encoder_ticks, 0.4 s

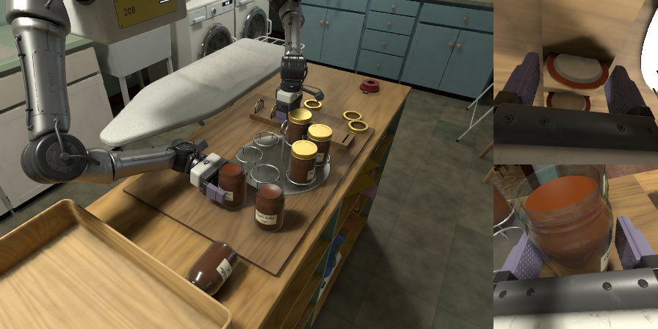R joints 30 33 -92 100 -54 -78 -70, 440 -128 63, 99 0 -15, 0 -100 0, 87. L joints 50 57 -91 110 56 -66 61, 379 294 50, 0 0 -100, 1 -100 0, 79. Torso joints 601. Base. Camera 837 -653 658, -43 65 -62, 83 56 0
2385,2428,1000,3190,1428,1163,1248,87,2615,2701,1012,3301,2681,1291,2739,79,601,0,0,2048

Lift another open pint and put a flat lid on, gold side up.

2385,2427,1001,3187,1429,1166,1249,59,2612,2701,1013,3298,2679,1300,2737,51,601,0,0,2048
